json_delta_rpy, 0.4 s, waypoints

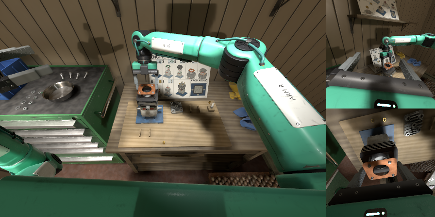R 604 108 240, -28 -2 -96, 6 -100 0, 88. L 416 352 481, 79 -61 -7, -61 -78 -10, 110. Base. Head 2 50. Camera 132 6 641, 64 3 -77, 4 -100 0

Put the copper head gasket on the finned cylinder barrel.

{"right": {"position": {"x": 0.8, "y": 0.3, "z": -6.8}, "rotation": {"roll": -0.4, "pitch": 0.3, "yaw": 0.3}, "grip": 0.76}, "left": {"rotation": {"roll": 0.1, "pitch": -0.1, "yaw": 0.0}}, "base": {"forward": 0.4, "left": -0.1, "turn_left": 0.0}}
